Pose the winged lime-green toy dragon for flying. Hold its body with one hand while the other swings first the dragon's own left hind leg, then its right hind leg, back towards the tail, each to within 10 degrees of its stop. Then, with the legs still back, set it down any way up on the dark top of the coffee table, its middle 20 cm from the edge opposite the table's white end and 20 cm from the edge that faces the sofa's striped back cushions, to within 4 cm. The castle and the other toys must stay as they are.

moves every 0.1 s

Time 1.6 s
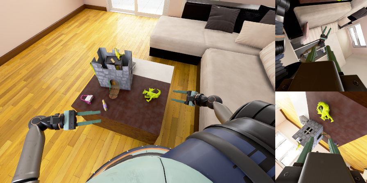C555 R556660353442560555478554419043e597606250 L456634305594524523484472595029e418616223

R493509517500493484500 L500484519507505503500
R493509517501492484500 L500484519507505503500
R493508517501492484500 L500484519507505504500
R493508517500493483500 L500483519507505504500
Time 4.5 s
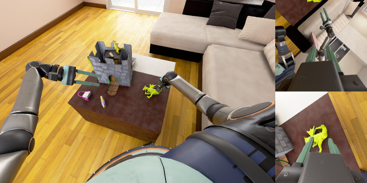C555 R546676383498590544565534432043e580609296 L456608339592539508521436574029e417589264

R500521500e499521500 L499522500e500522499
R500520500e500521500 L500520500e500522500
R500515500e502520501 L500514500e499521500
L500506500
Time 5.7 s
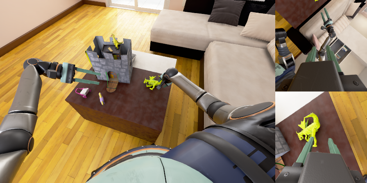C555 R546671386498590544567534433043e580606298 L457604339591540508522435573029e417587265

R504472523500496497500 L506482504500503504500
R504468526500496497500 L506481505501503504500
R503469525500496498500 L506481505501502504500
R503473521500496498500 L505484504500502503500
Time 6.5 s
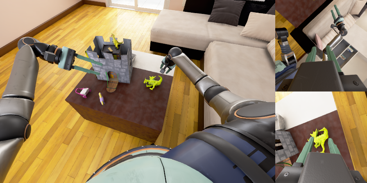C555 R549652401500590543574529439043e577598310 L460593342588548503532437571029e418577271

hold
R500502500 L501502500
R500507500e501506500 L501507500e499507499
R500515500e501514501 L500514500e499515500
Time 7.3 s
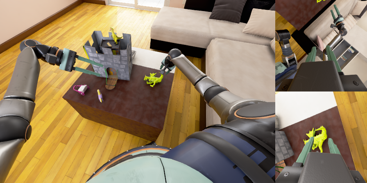C555 R549654401500590544574530439043e577597310 L460595342588548503532437571029e418577270

R500520500e500521500 L500521500e500521500
R499520500e500520500 L500520500e500520500
R500521500e500520500 L500520500e500520500
R500519500e500520500 L500519500e500520500
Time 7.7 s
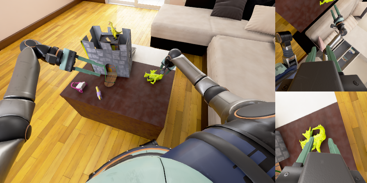C555 R549654401500590544574530439043e577597310 L460595342588548503532437571029e418577270

R500515500e501519500 L500516500e499519500
R500509500e502514501 L500509500e499514501
hold
hold
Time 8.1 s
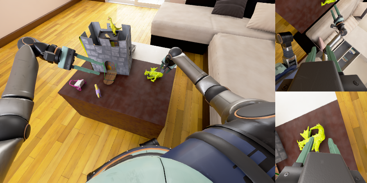C555 R549652401500590544574530439043e578597310 L460593342588548503532437571029e418577271

hold
hold
hold
R500510504
R501520510
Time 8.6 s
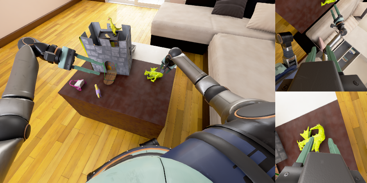C555 R549653402500590544574530439043e576597310 L460593342588548503532437571029e418577271

R500527514
R499531515
R498530514
R498525512500499500500
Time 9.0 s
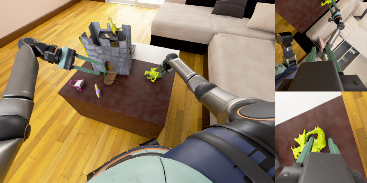C555 R550666408500590544574530439043e567597315 L460593342588548503532437571029e418577271

R499518508
R499511505500500500500
R499505502
R500503501500500500460
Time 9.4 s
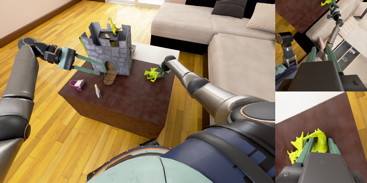C555 R550671411500590543574529439043e560595318 L460593342588548503532437571029e418578271

R500503500500500500460
R499502501501500501461
hold
hold
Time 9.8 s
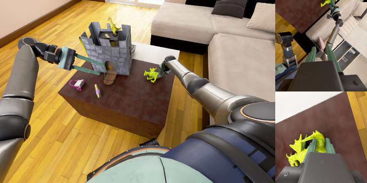C555 R550671411500590543574529439025e560595318 L460593342588548503532437571029e418577271

R500500500500500500500
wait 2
R499490498
R497478495
R494467490499501500500
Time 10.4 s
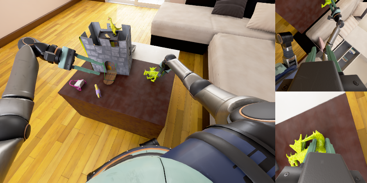C555 R549667409500590544574530439024e564596316 L460593342588548503532437571029e418577271

R490464484497502501500
R483467475492504502500
R477473466487506503500
R473479461484507504500
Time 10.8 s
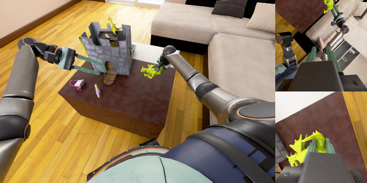C555 R541653399500594534570524433024e569597313 L460593342588548503532437571029e418577271

R471483459483507505500e494499502 L501501500
R470484459483508505500 L504504501501500501500
R471484459483508504500 L509507501
R470484458482508504500 L514510501501500501500
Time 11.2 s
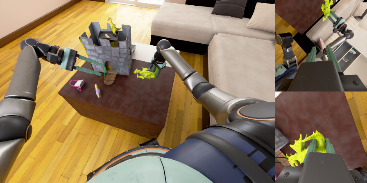C555 R529646381496599511560511421024e566598314 L462594342587549504532437570029e419579271

R470483459482507505500 L516512502502500501500
R470482459483507505500e488500503 L517513503502500501500
R470482459483508505500e495496505 L517513503502500501500
R470482460483508505500e498493507 L518512502502500502500
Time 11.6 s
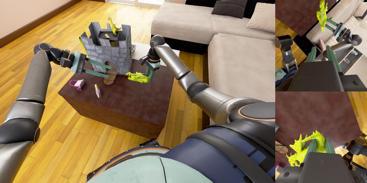C555 R516639364489599487550494414024e561598315 L470600343587550505533435568029e423582270

R471482461483507505500e500492507 L517512502
R475485466485506504500e501492506 L514511502501500501500
R480488474488505503500e502493505 L511508502
R489493486e501496504 L506504501
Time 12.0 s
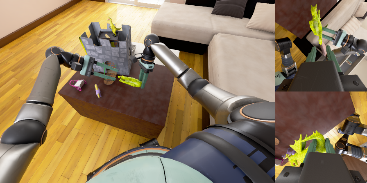C555 R505633349482593468543478412024e562595317 L476604344586551506535435567029e426584270

R496497496498501501500e501499501
hold
R499500500
hold
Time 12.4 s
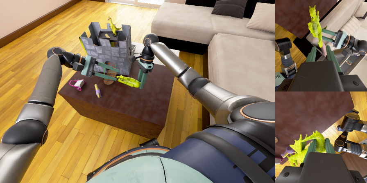C555 R504632348481592467542477412024e562595318 L477605344586551506535435567029e426584270

hold
L514509501501500500500
L527518502
L527517502500500499500
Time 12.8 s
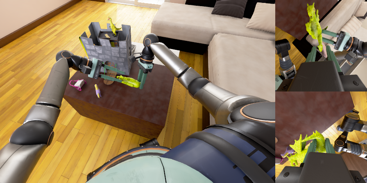C555 R504632348481592467542477412024e562595318 L482608345586551506535434567029e429586270

L520512502
L511507501
hold
hold
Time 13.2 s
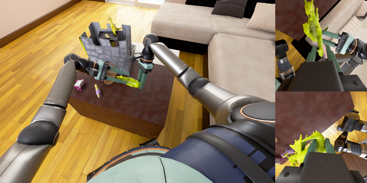C555 R504632348481592467542477412024e562595318 L488612345586550506534434567029e432587270

L500499500500499500479
hold
hold
hold
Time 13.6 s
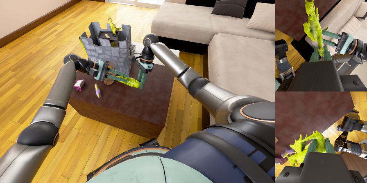C555 R504632348481592467542477412024e562595318 L488612345586551507534434567013e432588270

hold
L500500501
hold
L500500500500500500490
hold
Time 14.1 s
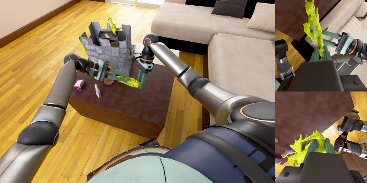C555 R504632348481592467542477412024e562595318 L488612345586551506534434567012e432587270

hold
L500500500501500501500
L501499499502497503500
L503499498503493506500
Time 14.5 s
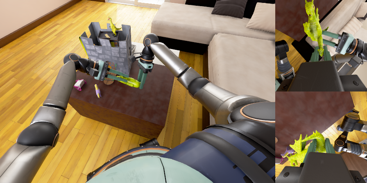C555 R504632348481592467542477412024e562595318 L488612345585553508534434567012e432589269

L504499497504491509500
L506499496505489511500
L507499495506488512500
L508499495506488511500
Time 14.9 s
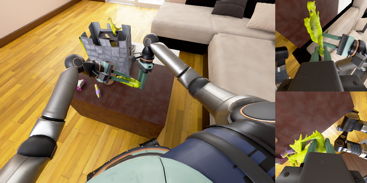C555 R504632348481592466542477412024e562595318 L490611343572565526534435567012e429596263

L508499496506489511500
L508500496506489512500
L508500497506488511500
L508501497506488511500
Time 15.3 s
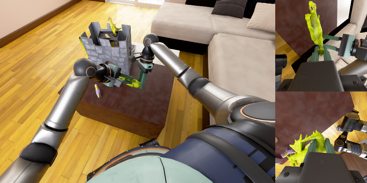C555 R504632348481592467542477412024e562595318 L493611342556572541535435567012e429599260

L508501497506488512500
L508502498506489512500
L508503499506488512500
L508503499506488511500e512498505
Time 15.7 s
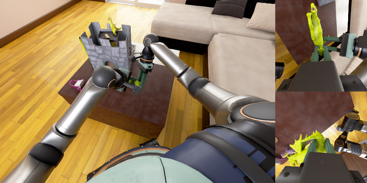C555 R504632348481592467542477412024e562595318 L496612341533576556535435567011e434600261

L508503499506488511500e511493509
L508503500506489512500e511489512
L508504500506489512500e517490511
L507504501506489512500
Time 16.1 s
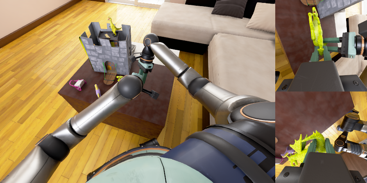C555 R504632348481592467542477412024e562595318 L500613340505573568534434567011e440596266

L506504501506490510500
L504503501504492507500
L502501500502496504500
hold
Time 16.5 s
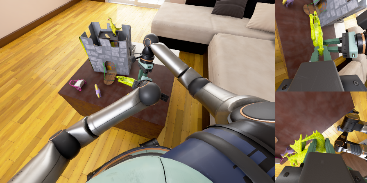C555 R504632348481592467543477412024e562595317 L502614341488568572534434567011e448594267

hold
L501501500500501500519
hold
hold
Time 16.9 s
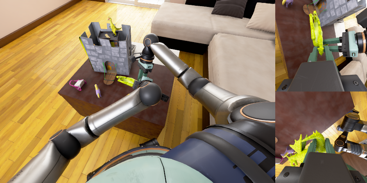C555 R504632348481592467542477412024e562595318 L502614341488568572534434567025e448594267

hold
L499499500500500499500
L497496498499503496500
L494492495497507493500
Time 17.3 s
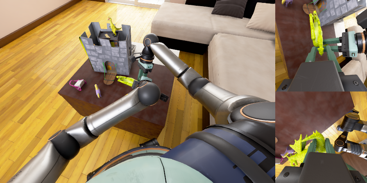C555 R504632348481592467542477412024e562595318 L502614340491569572534434567030e446595267

L491488492495510491500
L489486491494511489497
L488488493494512488500
L486491496494513487500e470502491
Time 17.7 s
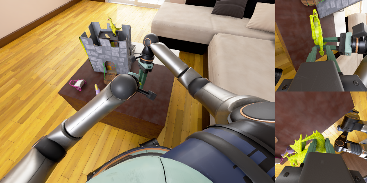C555 R504632348481592467542477412024e562595318 L497608337514574566534434567027e435597264

L485497501494513488500
L482501506494513488500
L481507509493513487500
L479510512493512487500
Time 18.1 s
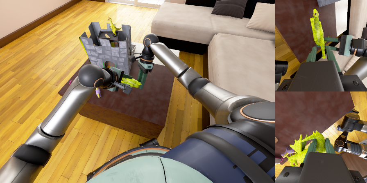C555 R504632348481592467542477412024e562595318 L491608338537575555535434566027e424598260

L479511513494512487500
L479511513494513487500
L479511513494513487500
L480510512494512488500
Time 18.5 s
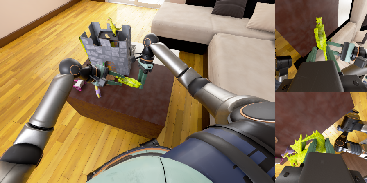C555 R504632348481592467542477412024e562595318 L480614344563569536535434567027e420596259

L479509512494512488500
L481509512494512488500
L493513511496509491500
L507517509498506494500
